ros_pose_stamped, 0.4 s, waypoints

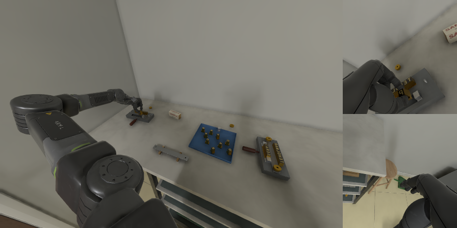R 319 -387 242, 0 0 -100, 100 0 0, 96, tips 15 -12 123, 21 106 124, 4 106 125, -13 107 122, -28 104 102. L 257 767 79, 12 7 -99, -84 -53 -14, 2, tips 15 -34 124, 16 -58 126, 6 -45 63, -10 -42 56, -22 -42 51. Base. Head 56 32. Camera 81 75 502, 43 70 -57, 82 -57 -7
right_pose: {position: {x: 0.3186, y: -0.3869, z: 0.2418}, orientation: {x: 0.706, y: 0.708, z: 0.000, w: 0.000}}
right_gripper: {position: 0.0960}
right_thumb: {thumb_x: 0.0150, thumb_y: -0.0120, thumb_z: 0.1231}
right_index: {index_x: 0.0211, index_y: 0.1056, index_z: 0.1242}
right_middle: {middle_x: 0.0039, middle_y: 0.1063, middle_z: 0.1253}
right_ring: {ring_x: -0.0125, ring_y: 0.1067, ring_z: 0.1216}
right_little: {little_x: -0.0282, little_y: 0.1044, little_z: 0.1022}
left_pose: {position: {x: 0.2571, y: 0.7673, z: 0.0787}, orientation: {x: -0.873, y: 0.482, z: -0.035, w: 0.061}}
left_gripper: {position: 0.0020}
left_thumb: {thumb_x: 0.0151, thumb_y: -0.0345, thumb_z: 0.1243}
left_index: {index_x: 0.0157, index_y: -0.0581, index_z: 0.1257}
left_middle: {middle_x: 0.0064, middle_y: -0.0448, middle_z: 0.0628}
left_ring: {ring_x: -0.0101, ring_y: -0.0424, ring_z: 0.0558}
left_little: {little_x: -0.0222, little_y: -0.0422, little_z: 0.0507}
base: {forward: 0.0000, left: 0.0000, turn_left: 0.000}
head: {pan: 0.969, tilt: 0.561}

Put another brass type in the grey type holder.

right_pose: {position: {x: 0.3185, y: -0.3870, z: 0.2418}, orientation: {x: 0.706, y: 0.708, z: 0.000, w: -0.001}}
left_pose: {position: {x: 0.2562, y: 0.7691, z: 0.0783}, orientation: {x: -0.876, y: 0.477, z: -0.032, w: 0.062}}
left_gripper: {position: 0.0000}
left_thumb: {thumb_x: 0.0170, thumb_y: -0.0493, thumb_z: 0.1195}
left_index: {index_x: 0.0187, index_y: -0.0438, index_z: 0.1208}
left_middle: {middle_x: 0.0063, middle_y: -0.0442, middle_z: 0.0633}
left_ring: {ring_x: -0.0106, ring_y: -0.0419, ring_z: 0.0565}
left_little: {little_x: -0.0218, little_y: -0.0422, little_z: 0.0505}
